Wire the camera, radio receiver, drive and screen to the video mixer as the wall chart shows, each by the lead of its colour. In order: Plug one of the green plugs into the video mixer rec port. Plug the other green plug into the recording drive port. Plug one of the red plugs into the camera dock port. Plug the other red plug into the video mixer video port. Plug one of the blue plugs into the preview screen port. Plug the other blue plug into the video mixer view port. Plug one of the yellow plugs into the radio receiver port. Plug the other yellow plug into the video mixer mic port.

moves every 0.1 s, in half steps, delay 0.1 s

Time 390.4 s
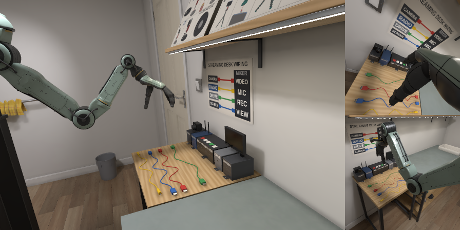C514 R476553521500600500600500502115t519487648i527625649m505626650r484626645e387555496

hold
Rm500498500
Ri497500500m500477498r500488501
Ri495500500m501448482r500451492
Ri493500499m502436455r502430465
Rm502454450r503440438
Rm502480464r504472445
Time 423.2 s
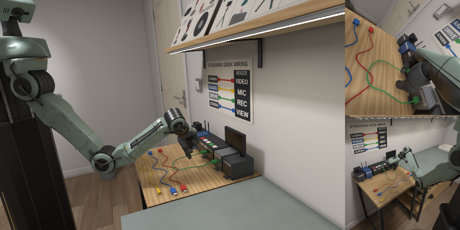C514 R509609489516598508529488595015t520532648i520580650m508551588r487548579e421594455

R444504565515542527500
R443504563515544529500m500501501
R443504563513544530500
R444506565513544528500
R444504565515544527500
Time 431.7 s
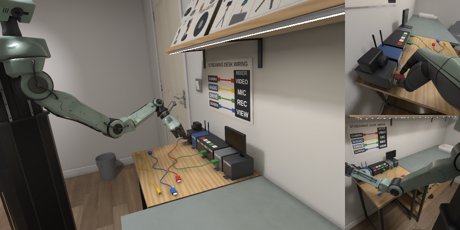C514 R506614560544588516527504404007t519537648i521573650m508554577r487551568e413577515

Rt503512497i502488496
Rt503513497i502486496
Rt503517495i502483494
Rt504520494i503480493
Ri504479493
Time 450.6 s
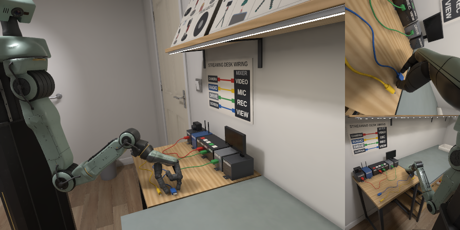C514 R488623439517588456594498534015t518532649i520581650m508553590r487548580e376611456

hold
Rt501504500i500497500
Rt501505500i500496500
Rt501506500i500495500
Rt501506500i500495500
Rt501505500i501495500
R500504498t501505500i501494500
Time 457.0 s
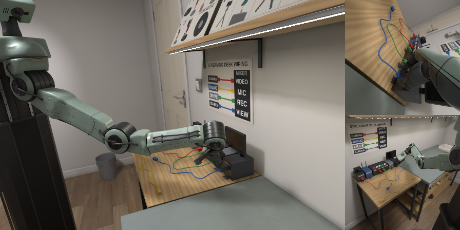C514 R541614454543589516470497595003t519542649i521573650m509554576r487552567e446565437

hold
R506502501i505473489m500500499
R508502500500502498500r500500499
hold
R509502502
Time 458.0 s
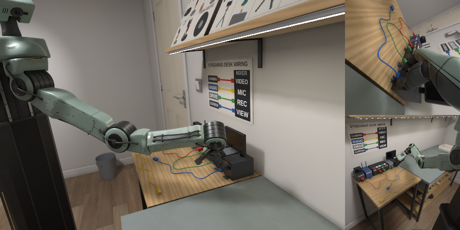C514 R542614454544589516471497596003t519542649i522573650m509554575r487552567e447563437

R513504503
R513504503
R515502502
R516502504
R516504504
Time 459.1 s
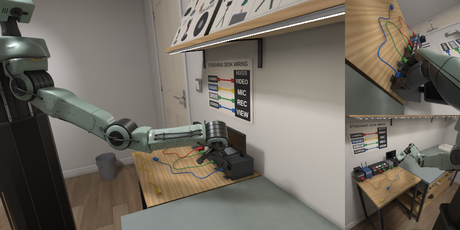C514 R543614455543589516471497596005t520540649i522573650m509554575r487552567e448561437

R507504502t500499500i500501500
R504502501
R496496499t499499500
R486486495i500500499
R471476491499504502500t500497500i500503500
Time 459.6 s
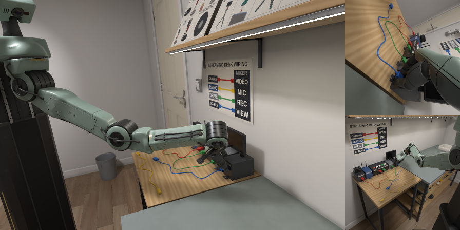C514 R543613455544589516471497596008t520538649i522576651m509554575r487552567e447564437

R456472488498510507500t500493500i499507500m500499506r500498505
R444480497499518515500t500494500i498505500m500499507r500497508
R435490512501526520500t500497500i499501500m499500507r500497508
R431498529502532526500m499500507r500499507
R428502551508536531500i500499500m499499506r500500505
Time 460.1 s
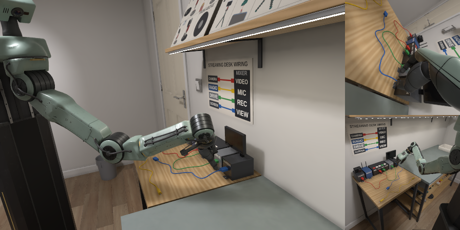C514 R528608455535593508488495599016t519532649i521581650m508553583r487548575e435580440

R426504566511540534500
R426504568511542534500m500500503
R426504568511542534500
R426506568511542534500
R426506568512540534500
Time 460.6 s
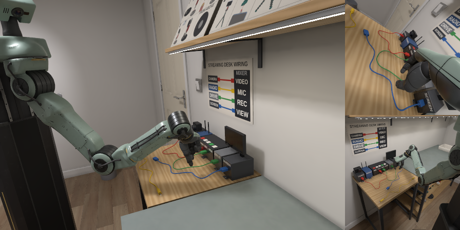C514 R509609471510599508526489596015t519532649i521580650m508552589r487549579e423591447

R426504568512540534500
R426504568511542536500
R426506566511542534500
R429508563512540532500
R432512560512536530500
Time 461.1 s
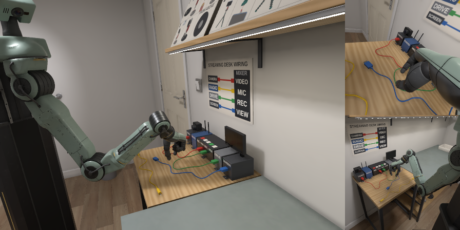C514 R485610492482596522568496573016t519532649i521580650m508552589r487549579e403603456

R441516552512532524500
R450522541511526518500
R462524530509516512500
R478518518508510506500
R488510509
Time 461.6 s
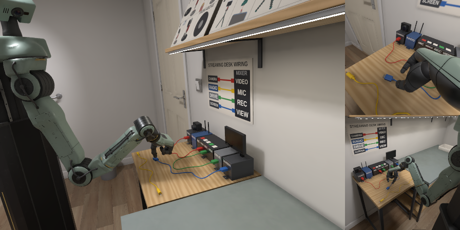C514 R471615505472589536584504555016t519532649i521580650m508552589r487549579e389608459

hold
hold
hold
R497504505
R493510512
R487514522
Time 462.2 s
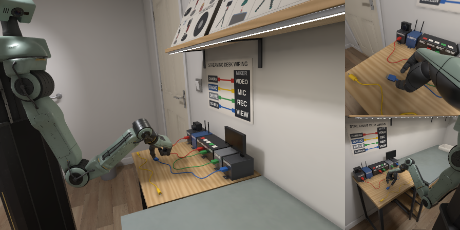C514 R469616506472588538584504554016t519532649i521580650m508552589r487549579e387609459

R483518525
R484522520
R489522515
R496518507
R499514502
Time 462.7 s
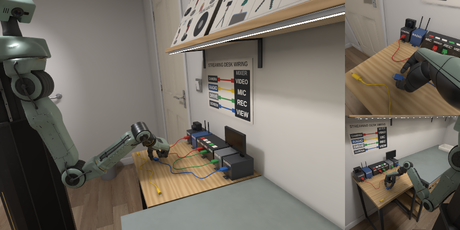C514 R466622512472588537584504554016t519532649i521580650m508552589r487549579e382610459

hold
hold
Rt500503500i500498500
Rt500506500i500495500
hold
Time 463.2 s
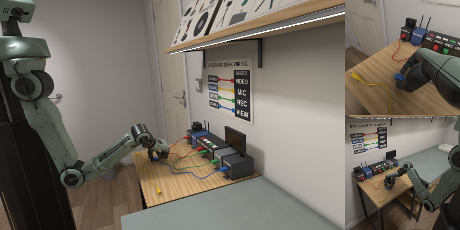C514 R466623512473588538584503554015t519533649i521580650m508552589r487549579e381610459

Rt500506500i500494500
Rt500505500i500494500
Rt500502500i501494500
Rt500503499i500495499
Rt501504498i501495498m500500497r500500497
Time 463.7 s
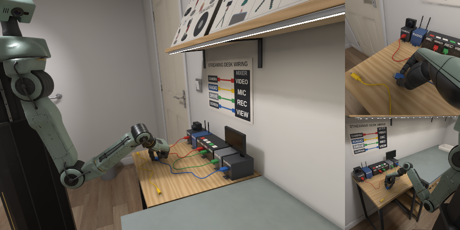C514 R466622512473588538584503554007t519538649i521575651m508552589r487549579e381610459

Rm500500496
Rr500500496
Rt500504499i500496499m500500496r500501497
hold
hold
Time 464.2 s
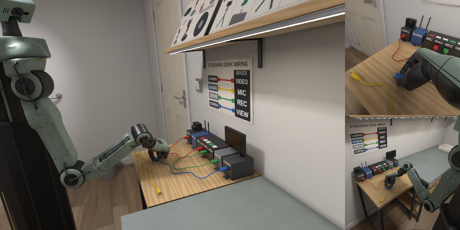C514 R466623512473588538584503554006t520539648i521575650m508553585r487549575e381610459

R500496498t501508498i501492498r500500499
R501486498t502513496i502487496m500500498r500500498
R507470496500508500500m500500496r500501497
R515462492500518500500t501508498i501492498r500501497
R529462483500532500500t501507498i501493498m500500496r500501497
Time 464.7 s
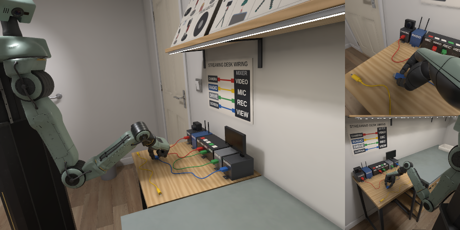C514 R466619511473588538586503552005t520540648i521574650m508553581r487550572e383610460

R542464477500544500500t501509498i501491498m500501497r500501497
R547470474500550500500t501510498i501489497
R549476474500552500500t501512497i502488496m500501498r500501498
R549484474500554500500t501514496i502487496
R550492475498556499500t502515495i503485495
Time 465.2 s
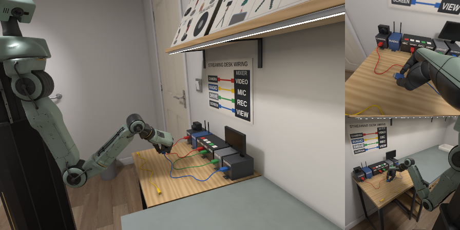C514 R480610505493588547600504508006t519539649i521574650m508554576r487552568e384609460

R550498475498556499500i502486495
R552502475500554498500
R551504473500554500500
R552502475498556500500
R552502477498556499500
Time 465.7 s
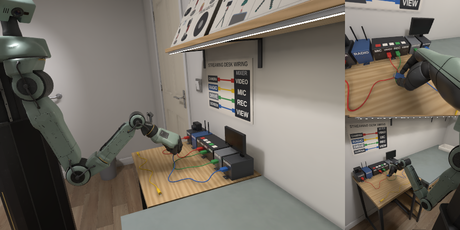C514 R495610497517588544590505457005t519540648i521574650m508554576r487552567e388608464

R552504477498556499500
R552504477498556499500
R552502479498554499500
R552502479498552500500
R551504481498550500500
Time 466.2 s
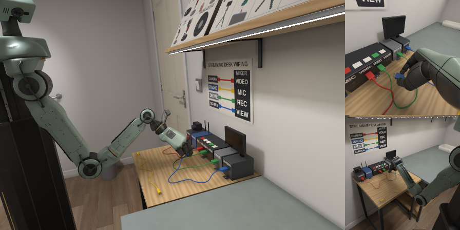C514 R510610490537588529556504417005t519540648i521574650m508554576r487552567e401603471

R547508490498540500500
R543510500500530500500
R540512505500518500500
R535514508498510500500
R525510508
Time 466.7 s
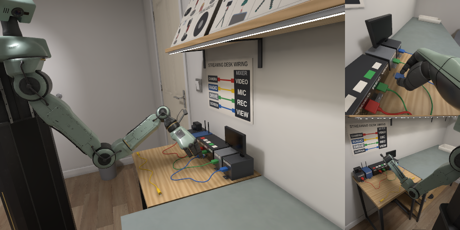C514 R523613488544588517529504404005t519540648i521574650m508554576r487552567e413596477

R514504507500502498500
R505502503t502512497i502488497
Rt501507498i501492498
Rt501506499i501494499
Rm500500501
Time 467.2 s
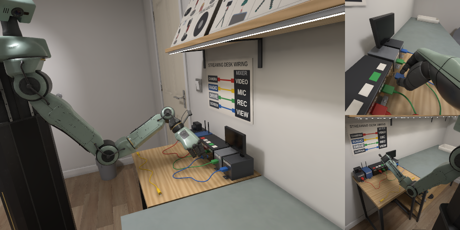C514 R526614489544588515527503404006t519539649i521575650m508554576r487552567e414595478

Ri501493498r500500501
hold
R500500500
R505498503502500500500
R509498504
R509498504
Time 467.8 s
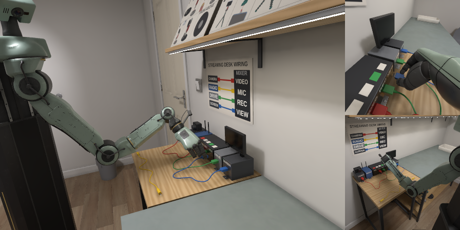C514 R527614489545588516527504404006t519539649i521575650m508554576r487552568e415595478

R509500502
R507500502
R507500502
R505500503
R505500503502502500500t502508498
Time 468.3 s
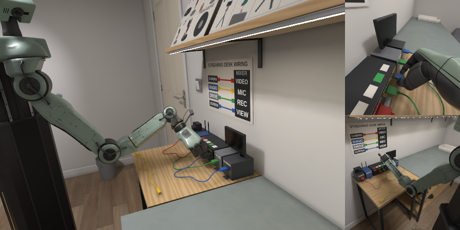C514 R529614490545588516527504404006t519539649i521575650m508554576r487552568e416594479

Rt502509498i501491498
R504502501500502500500t503511497i502489497r500500499
Rt503512497i502488497
R502500501t503513496i502486496m500500499
Rt504517494i503482494
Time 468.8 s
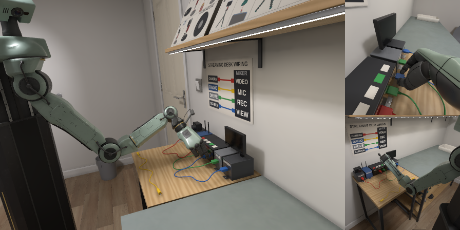C514 R529614490545588516526504403006t519540649i521575650m508554576r487552568e417593479

Rt504520493i503480493
Ri504479492
R505500503
R505500503500502500500
R507500504500504500500
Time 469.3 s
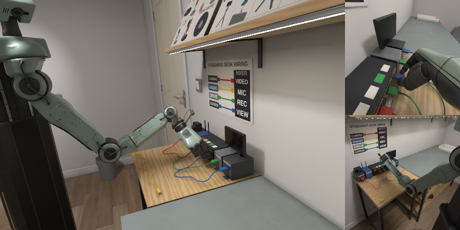C514 R529614490545588516525504403005t519540648i522574650m508554575r487552567e417593479

R508502506
R508502506500502498500
R508502506500502498500
R510502506500502500500
R510502508502502500500t507519494i503479493
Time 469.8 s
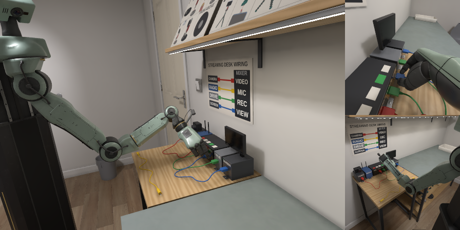C514 R530614490545588514522504403004t517541648i522575650m508554575r487552567e418592480

R510502508502502500500
R510504508500502500500
R510504508500502498500
R512502507
R514502507500502500500
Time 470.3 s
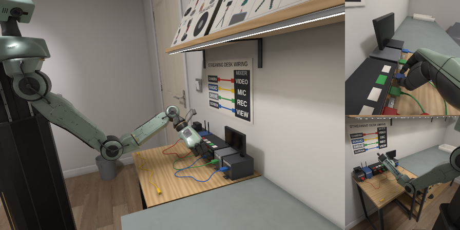C514 R530614491546588513520504402004t517541648i521575650m508554575r487552567e419591481

R514502507
R516504506
hold
Rt509519494
R511504503
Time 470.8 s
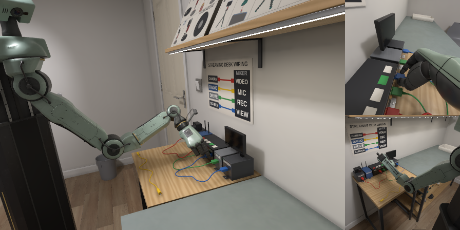C514 R531614491545588512518504402004t517541648i521575650m508554575r487552567e420590482

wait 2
Rt504510497i501489497
Rt499500500i500499500
R509504504t500499500i500501500
R507504502
Rt501499500i500500499
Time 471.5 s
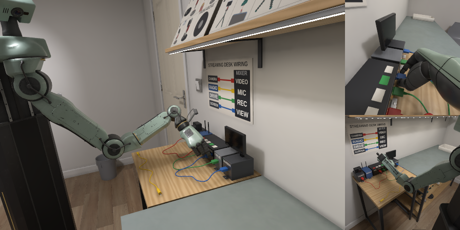C514 R532614492546588512519504402007t516539648i521577650m508554575r487552567e421590482

Rt501499500i500501500
Rt501495500i500504500m500500501r500500501
Rt502490500i499509500m500500502r500498505
Ri499506500m500498509r500497508
Ri499503500m500499510r500497508
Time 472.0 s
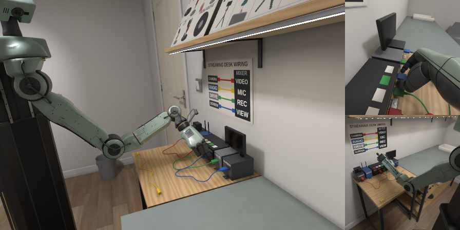C514 R532614492546588512519504402017t518533648i520583650m508554577r487550570e421590482

Rt501496501i500499500m500499509r500499506
Rt501496501i500499500m500500506r500500504
Rt501495501m500500503r500500503
R498500500m500500502
R496500499t501494501
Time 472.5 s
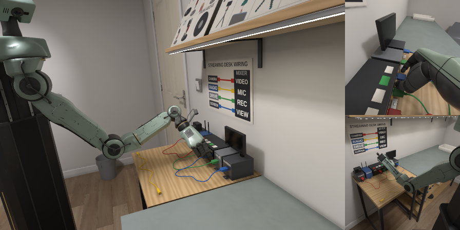C514 R532614491546588512519504402018t520531648i520584650m508552589r487549579e421590482

R494498499
R485488498
R471472493t498495501
R454470489500498500500
R437478489500494500500t499500500
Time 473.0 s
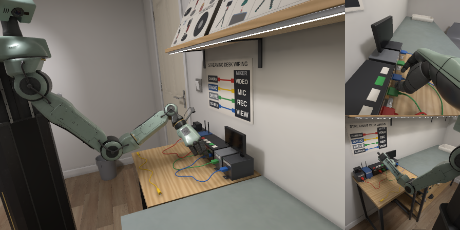C514 R525609490546588513520504402024t520525649i520584650m508552589r487548580e416593480

R423488496500482500500t500503499
R416496510498470500500
R413500523498460500500
R411500532499454502500
R410502535499452502500
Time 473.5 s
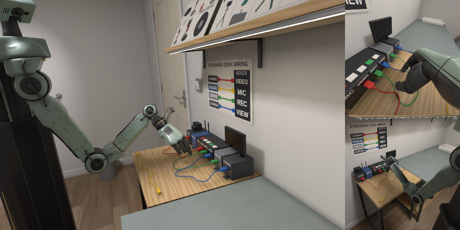C514 R502608495540588525548503412021t520528648i520584650m508552589r487548580e396605473

R410502535498450500500
R419502532498454500500
R436500526499464502500
R459500518500476502500
hold
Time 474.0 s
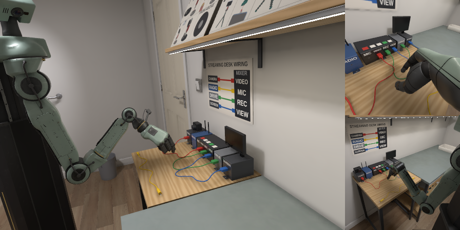C514 R482608503528589536576502435021t520528648i520584650m508552589r487548580e380610466

R498502500500496502500
hold
R500500500500500500500
Rt499499500i499502500
Rt499491502i499512502
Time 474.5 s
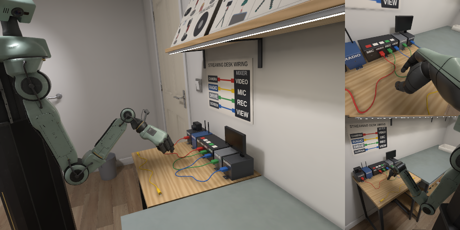C514 R482608503527589536577502436021t520528648i520584650m508552589r487548580e380610466

Rt499477503i499524502
Rt500466500i500534499
Rt501473498
Rt501481496i501516496
hold
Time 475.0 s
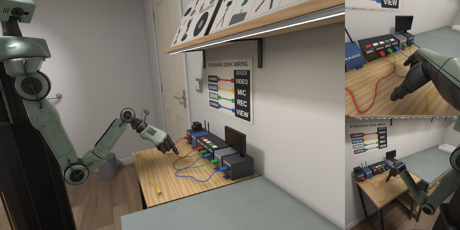C514 R482608503527589536577502436075t520492649i519620650m508552589r487548580e380610466

hold
hold
R487502507500490500500t500506501i500499500
R473504517500480500500t500510501i500496500
R455506527500466500500t500512501i500494500
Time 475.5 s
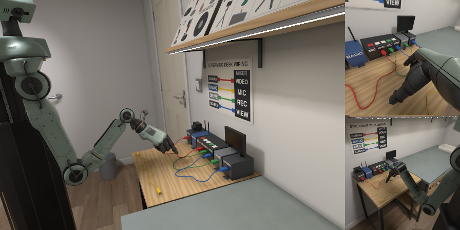C514 R480609504525589538580502440075t520491648i520617651m508552589r487548580e379610465

R443508537498454499500t500511500i500495498
R439510538498450499500t499511500
R438510540500450500500t500511500i500499498
R438510540500450500500t500510496i499497499
R438510540500450500500t501511489i500493500
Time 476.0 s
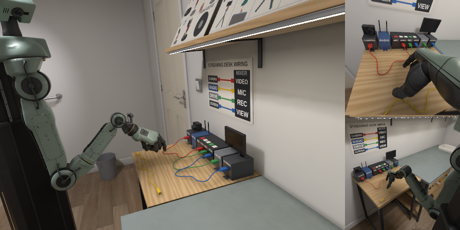C514 R464611515508590543598500480053t520509649i520609650m508552589r487548580e368612460

R438510542500450500500t502510484i500490495
R440512541498452500500t501506487i500490490
R444518539500458500500t501506490i501491485
R448524533500466502500t501507495i502491485
R457528527500476502500t501510497i503491491
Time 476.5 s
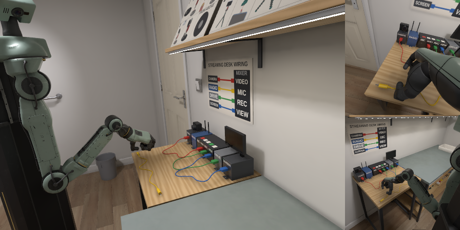C514 R445616527489591540597500526029t522524630i521591634m508552589r487548580e360612455

R464528523500484502500t501510499i502491496
R477522516500492500500t500506500
R486514510502496500500i500495500
R493508504t499499500i500495500
Rt500499500i500495500
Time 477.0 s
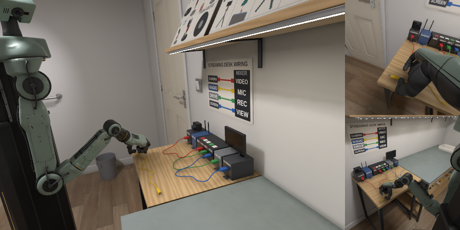C514 R439621531486591540594500534015t522533629i523581631m508552589r487548580e356611453

Rt500501500
Rt500499500i500499500
Rt501503499i501496499m500500499r500500499
Rt500502500i500500501m500501500r500500501
R500500500t500502499i500498499r500500499
R498506507t500501500i500502500m500500501r500500501
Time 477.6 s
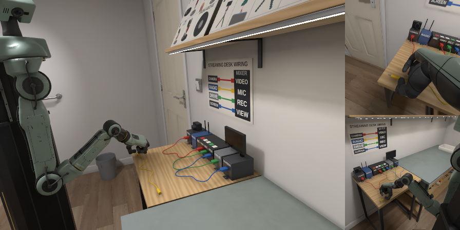C514 R439621531486591540594500533011t523534628i524576630m508552589r487548579e356611452

R493514514500498500500i500501500
R492522518
R492526518
R495526512
R499518502
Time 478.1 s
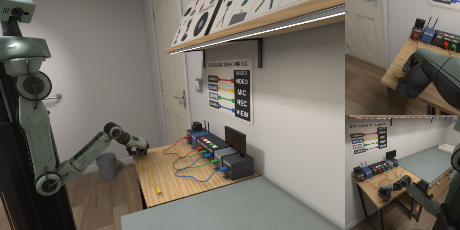C514 R437626535485591540594500534010t522535628i524577631m508552590r487548580e355611451

R500510500500500500500
hold
hold
Rt500503500i500497500
Rt499505500i500495500
hold
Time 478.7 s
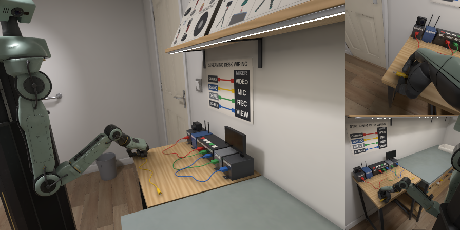C514 R437628535485591540594500534008t523537628i524576630m508552590r487548580e355611451

Ri501495500
Rt500501501i501495500
Ri501495500
Rt500502500i500495500
Rt500499500i500499500
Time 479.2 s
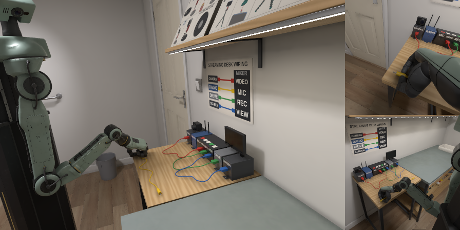C514 R437628535485591540594500534001t523540628i525568631m508552590r487548580e355611451

R500502500t500501499i500498498m500500498r500500498
Rt500502499m500499496r500500496
Rt500504499i501496498
Rm500500496r500500496
Rm500500496r500500497
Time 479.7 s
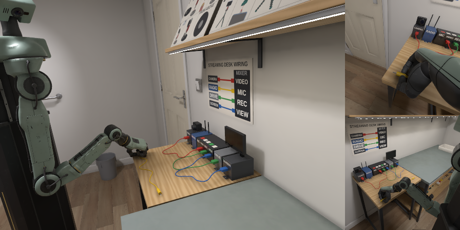C514 R437628535485591540594500534000t523541628i525567630m508552585r487548576e354611451

Rt500502499i500498499m500500496r500500497
Rt500503499i500497499m500500496r500500497
R500496500t500506498i501495498r500501497
R500488500t500507498i501493497m500501497r500501497
R506474501500504500500t501504499i501496498m500501497r500501497
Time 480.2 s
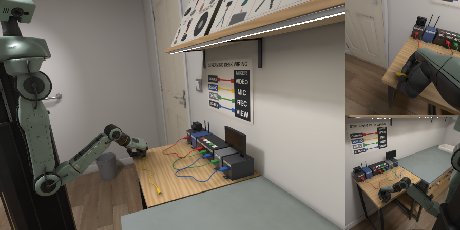C514 R437627535485591540594500534000t522542628i525567630m508552580r487549571e355611451

R516462500500512500500t501505498i501495498
R531456501500524500500m500501498r500501498
R550456502500538500500t501506497i501494497m500501498r500502499
R563460503500548500500t501507497i501493496r500502499
R569468504500552500500t501508497i501492496
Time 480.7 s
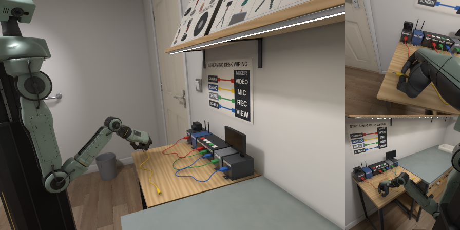C514 R446617535495590542599500511000t522542628i525567631m508554576r487551568e361612456

R571480503498554500500t501509496i501491495
R571492503498556499500t501510495i502491495
R573500505500556498500t501511495i502490495
R573504505500554498500t501512495
R573506505498554499500
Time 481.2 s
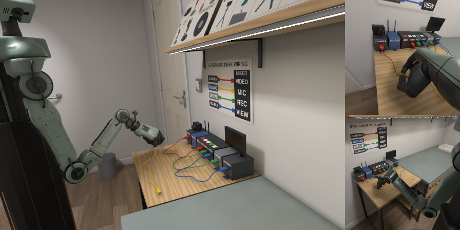C514 R469614536519590539589501455000t522542628i525566631m508554576r487552568e378609472

R573506505498554500500
R574506507498556500500
R574506507498556499500
R572506507498552499500
R567506506500550500500
